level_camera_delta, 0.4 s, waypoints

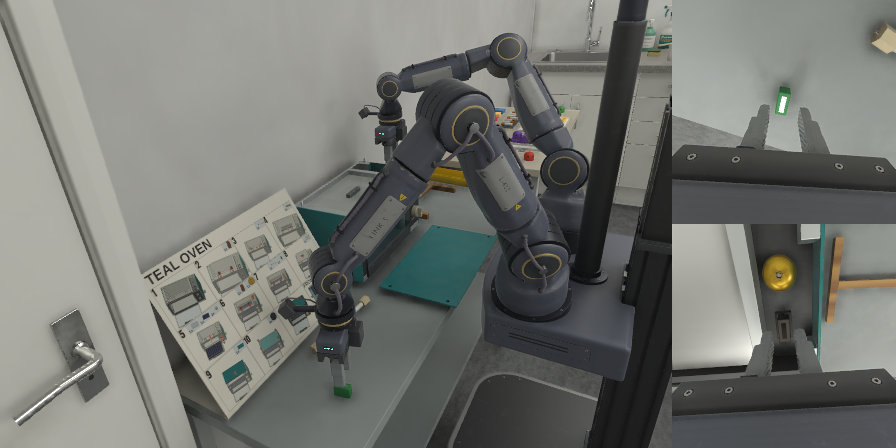R 123 476 1314, 0 100 0, 52 0 85, 24. L -44 640 659, 1 100 0, 24 0 97, 32. Base. Camera 667, -4 45 89, 100 9 0

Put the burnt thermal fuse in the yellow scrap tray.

R501533500500500501500 L498534500499514500500 B500500500
